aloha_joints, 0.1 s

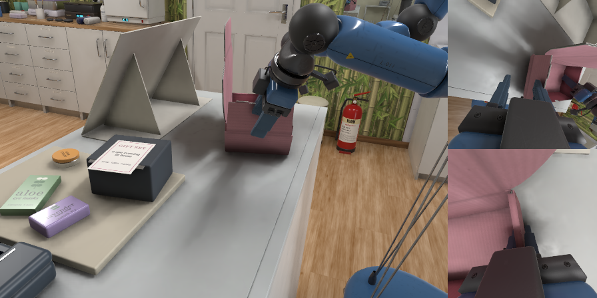R joints -21 19 67 -3 -60 8, 609 -26 20, 43 11 -90, 25 -97 0, 13. L joints 20 4 103 26 -90 2, 523 276 118, 40 -32 -86, 22 -87 43, 49. Torso joints 845. Base. Camera 378 936 381, 28 -85 -44, -94 -33 3
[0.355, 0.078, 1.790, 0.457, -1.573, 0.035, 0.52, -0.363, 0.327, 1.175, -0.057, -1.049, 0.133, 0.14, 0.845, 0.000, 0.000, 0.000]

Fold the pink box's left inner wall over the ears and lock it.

[0.209, 0.042, 1.876, 0.243, -1.491, 0.127, 0.75, -0.364, 0.322, 1.146, -0.058, -1.002, 0.140, 0.04, 0.844, 0.000, 0.000, 0.000]
